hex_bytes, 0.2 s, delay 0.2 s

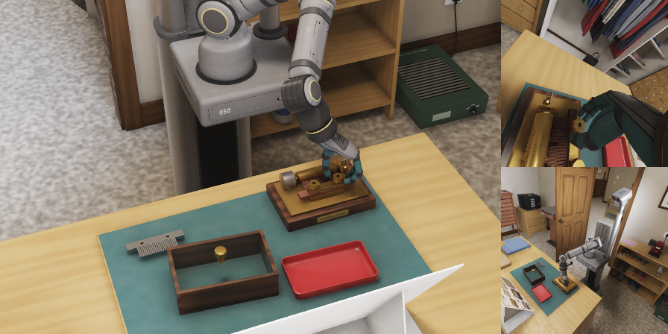R 144 1125 1295, -14 99 4, 95 15 -26, 29, tips 12 19 104, 20 60 106, 5 60 105. Base. Camera 1221, -2 65 76, 100 3 0

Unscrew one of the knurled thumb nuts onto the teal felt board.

8028017FD8038BCD3FA58800800800800800800800800800800800800
